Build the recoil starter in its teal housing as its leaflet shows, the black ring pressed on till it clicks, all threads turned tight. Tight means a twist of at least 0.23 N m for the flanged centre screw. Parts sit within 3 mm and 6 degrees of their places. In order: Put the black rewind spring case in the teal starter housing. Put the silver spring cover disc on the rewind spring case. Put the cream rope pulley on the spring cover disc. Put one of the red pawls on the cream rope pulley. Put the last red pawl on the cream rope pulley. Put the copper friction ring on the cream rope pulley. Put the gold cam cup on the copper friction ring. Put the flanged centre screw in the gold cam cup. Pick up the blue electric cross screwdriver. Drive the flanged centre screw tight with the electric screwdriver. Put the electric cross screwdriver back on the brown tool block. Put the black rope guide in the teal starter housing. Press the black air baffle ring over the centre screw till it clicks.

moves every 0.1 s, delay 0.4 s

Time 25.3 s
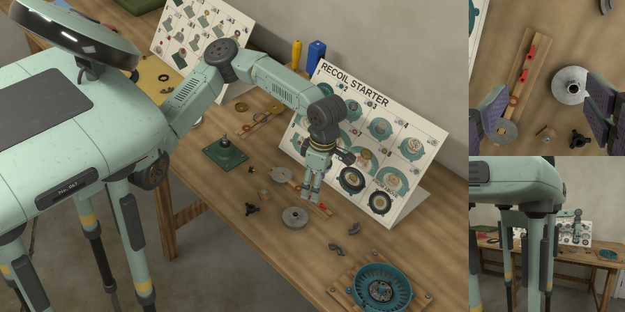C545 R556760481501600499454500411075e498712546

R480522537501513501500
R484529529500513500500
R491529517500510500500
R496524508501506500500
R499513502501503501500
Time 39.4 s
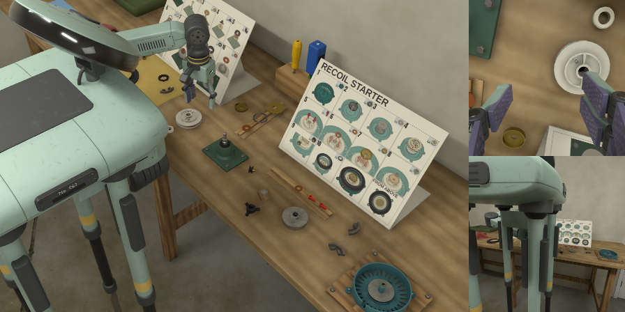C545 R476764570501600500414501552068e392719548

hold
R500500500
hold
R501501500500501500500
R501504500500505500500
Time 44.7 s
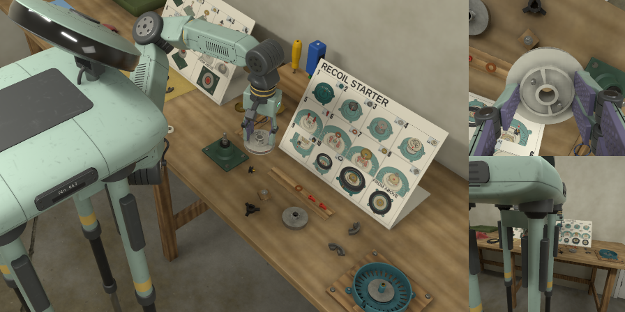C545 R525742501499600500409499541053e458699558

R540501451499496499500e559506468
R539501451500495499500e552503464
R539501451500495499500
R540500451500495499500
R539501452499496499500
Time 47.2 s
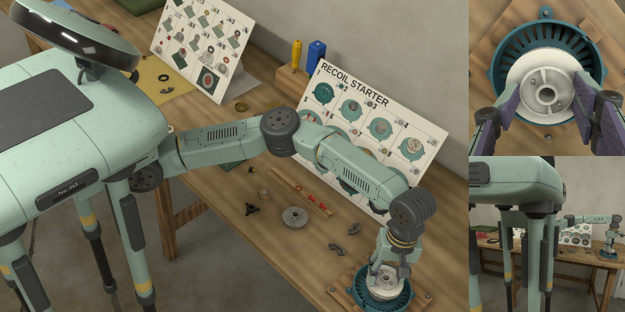C545 R592768415499600500400499510053e533717482

R500503500
R500505500
R500505500
R500504500
R500504500
R500505500
R500506500
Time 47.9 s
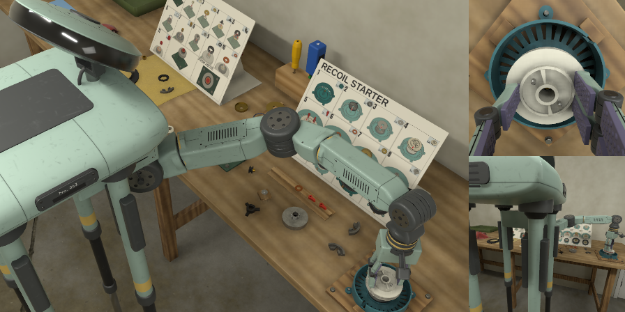C545 R592770415499600500400499510053e533718483

R500506500
R500506500
R500505500
R500505500
R499505500
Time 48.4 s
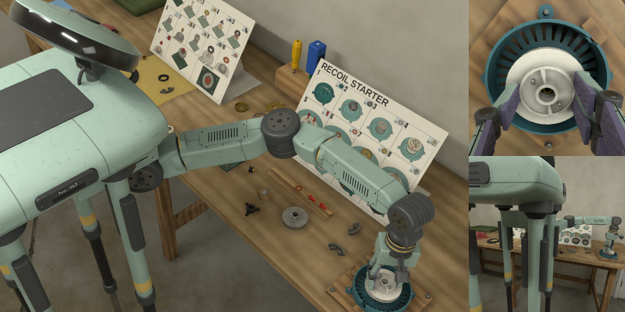C545 R592772415499600500400499510053e533719483

R499504500
R500503500
hold
hold
hold
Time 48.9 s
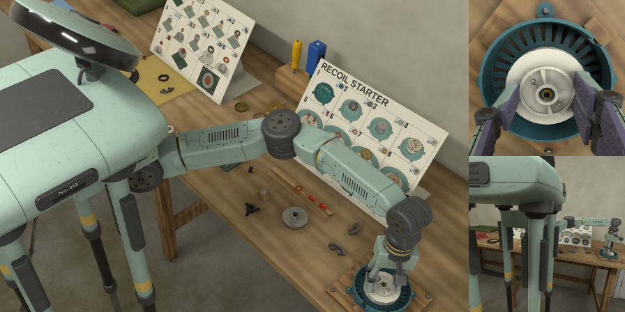C545 R592775415500600500400500510053e534721484

R500500500500500500510
R500500500500500500508
hold
hold
R500496500
R500488500
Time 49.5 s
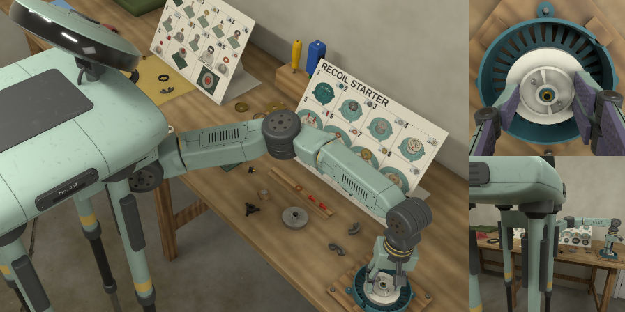C545 R592776415500600500400499510054e534721484

R500480500
R500477500
R500481500
R500490500
hold
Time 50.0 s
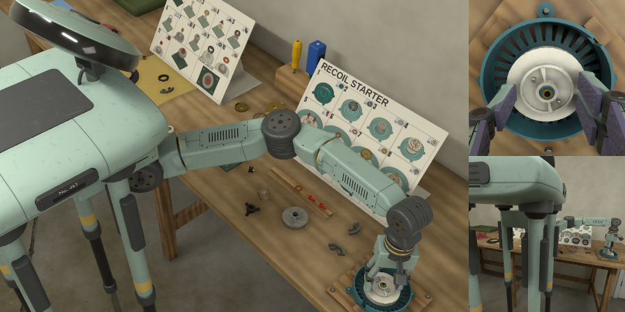C545 R592774415499600500400499510061e534720483

hold
R497493505500503500469
R494486513500506500500
R488486528500510500500
R483490541500513500500
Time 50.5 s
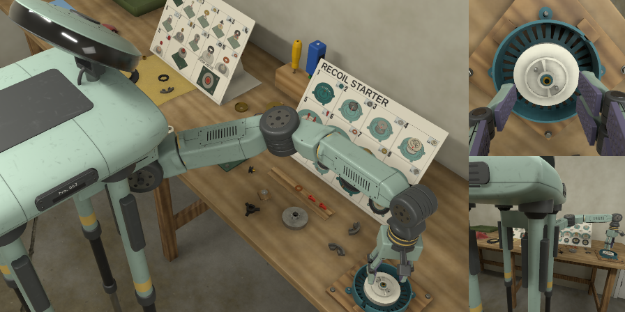C545 R592766415500600500400500510061e533717482

R479494549500515500500
R478498551500515500500
R477500551500515501500
R477500551500515501500
R478501551500515501500
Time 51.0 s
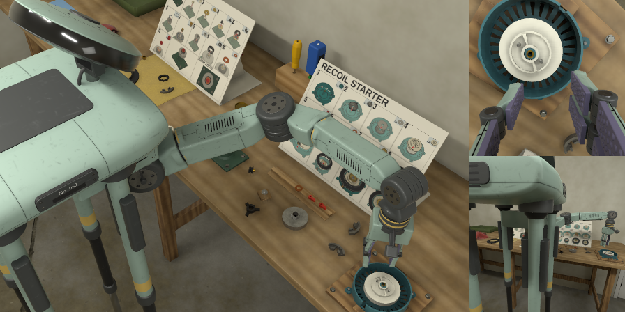C545 R587760428500600500403500526038e529713501

R478501551500515501500
R477502551500515501500
R478505550501515501500
R481515545501515501500
R484525537500514501500
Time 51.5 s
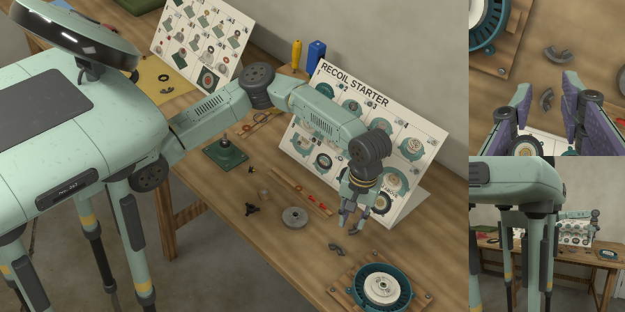C545 R576760453501600500413501549030e520713523

R489528524500512501500
R495524511500508501500
R499516503501504501500
R500509501
hold
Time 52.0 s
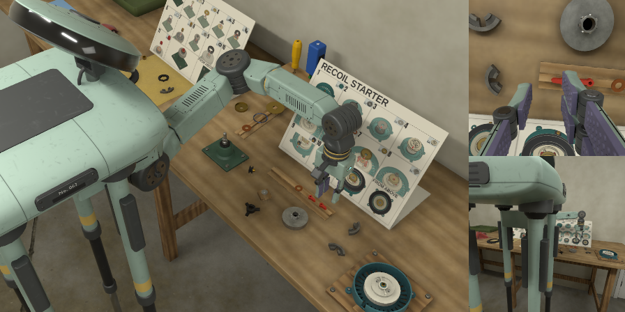C545 R565766477501600500429501571030e505719543

hold
hold
R500501500
R500504500
R500506500
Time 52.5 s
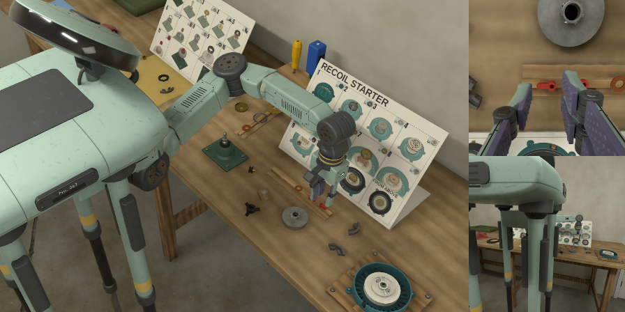C545 R564774480500600500435500576030e503723546

R501506500
R501506500
R501506499
R500506499
R500505500
R501505500
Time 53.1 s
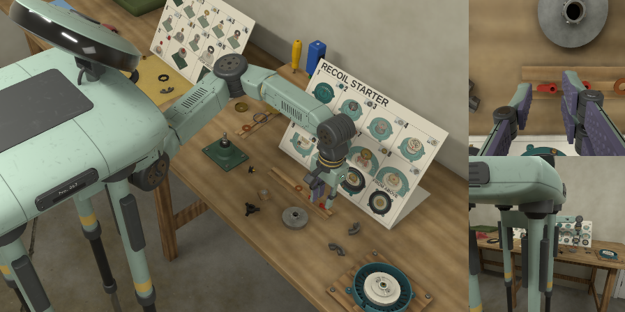C545 R564776480500600500435500576030e504724546

R501506500
R501506500
R500505500
R500504500
hold
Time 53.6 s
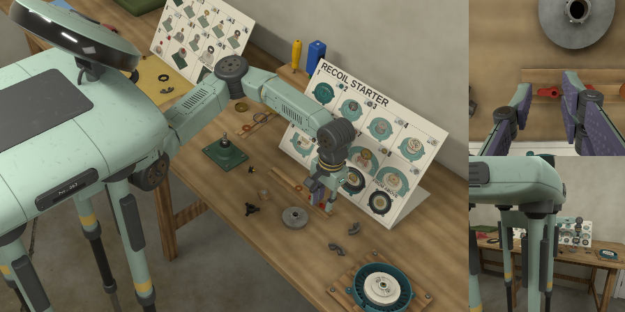C545 R565779480500600500435500576030e504725546

hold
hold
R499500502
R497500503
R497500503
R498499502
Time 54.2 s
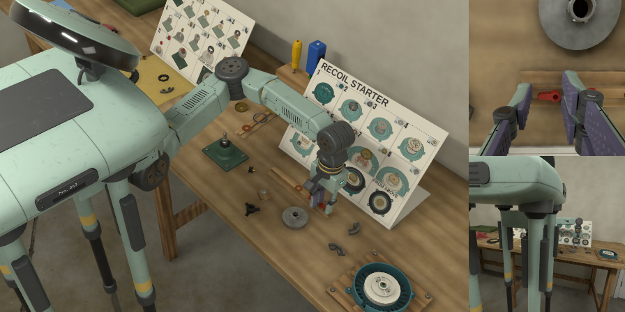C545 R565781480500600500435500576030e504726546

hold
R501499499
R502500497
R502502497
R501503499
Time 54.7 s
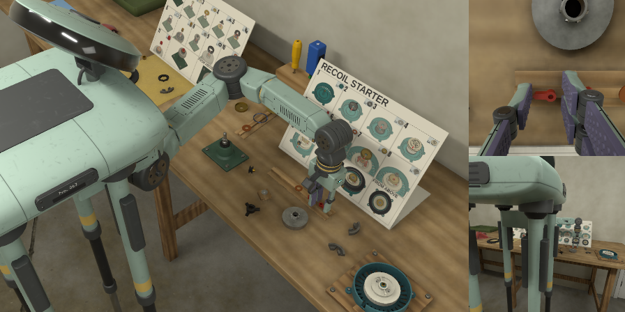C545 R564781481500600500435500576030e503726547

R500503500
hold
R500500500
R500499500500499500491
hold
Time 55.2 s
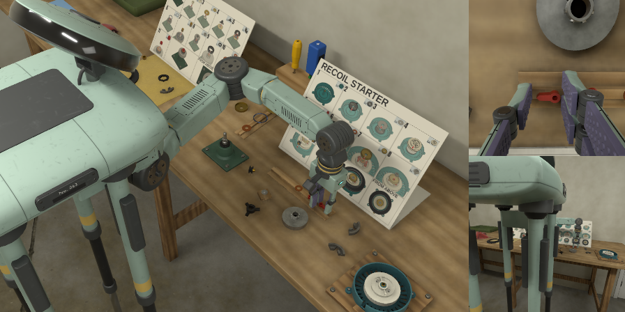C545 R564782480500600500435500576030e504726547

R500500500
hold
hold
R500500500500500500496
hold
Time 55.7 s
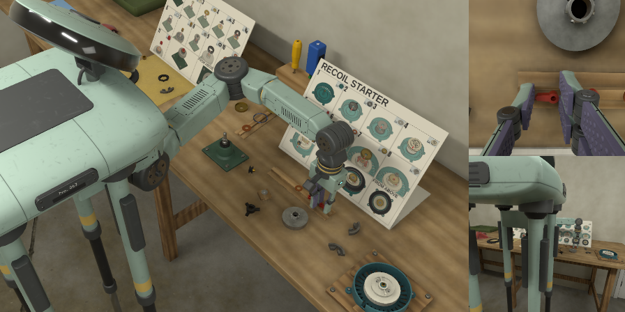C545 R564782480500600500434500575024e504727547

hold
R500498500
R500495500
R500490500
R500486500
R501482499500495500500
R502477497500488500500
R505469490500478500500
R510464480500470500500
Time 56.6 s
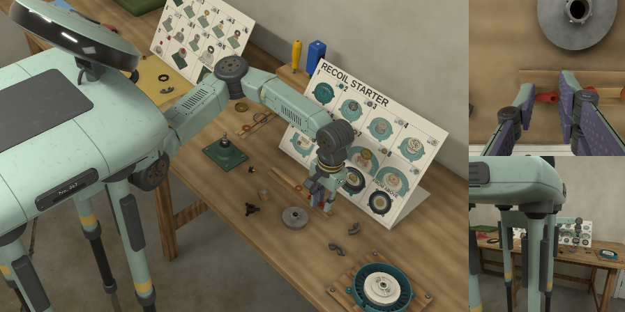C545 R564779480500600500434500575024e503725546

R516469467500466500500
R521480458500465500500
R523491453500465500500
R524497452500466499500
R524500451500466499500
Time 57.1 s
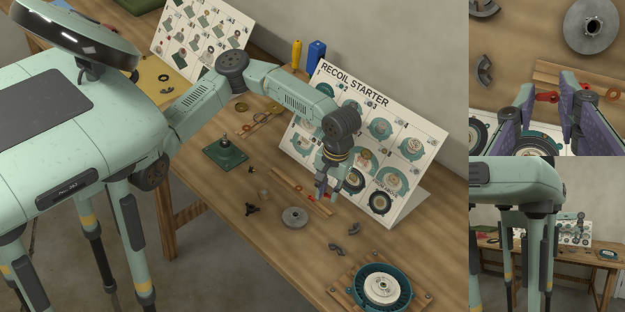C545 R567765476500600500415500552024e506716541

R524501451500466499500
R525501450500465499500
R525501451500465499500
R525502451500465499500
R524504452500466498500
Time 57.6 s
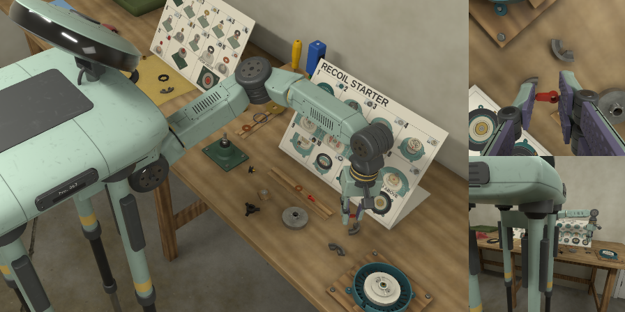C545 R578759451499600500400499491024e520709519

R523510454500465498500
R521517459500466499500
R514522473500474499500
R507523487500483499500
R503517497500491499500
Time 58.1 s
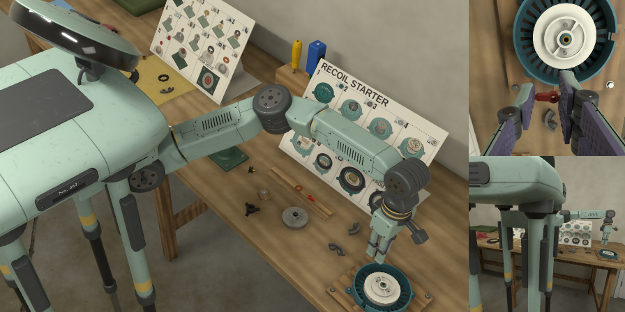C545 R591760425499600500426499433024e530709490

R501511499
R500506500
R500504500
hold
R500502500
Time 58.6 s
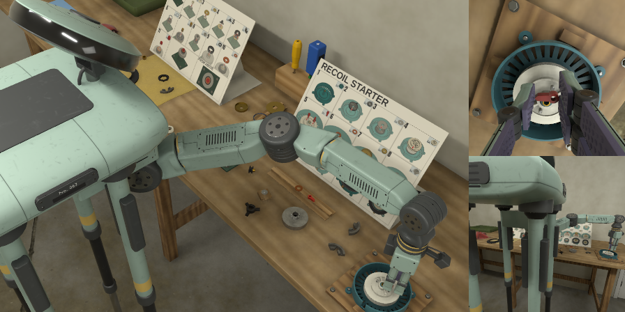C545 R597769413500600500459500409024e532715475

hold
hold
hold
hold
R501502500500501500500
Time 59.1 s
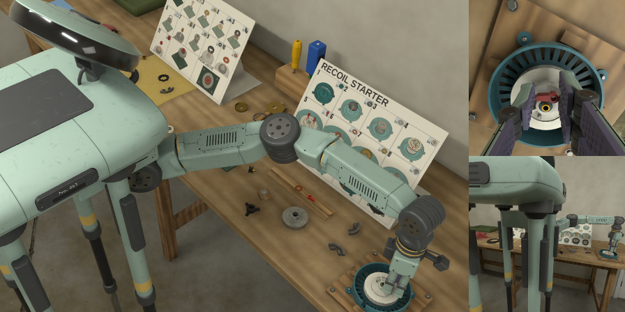C545 R597771412500600500459500409024e533716475

R501503500
hold
R500501500
R500501500
R500502500
hold
R500502500
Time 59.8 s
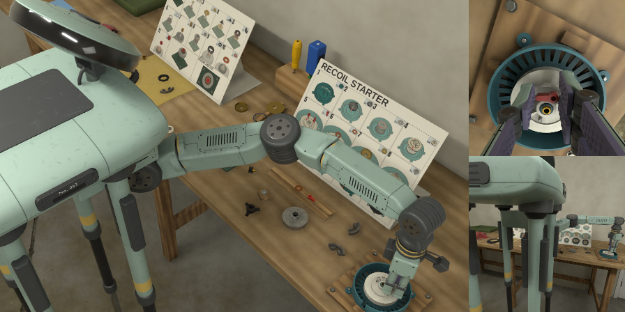C545 R597772413500600500458500409024e533717475

R500503500
hold
hold
hold
hold
R500500500500500500510
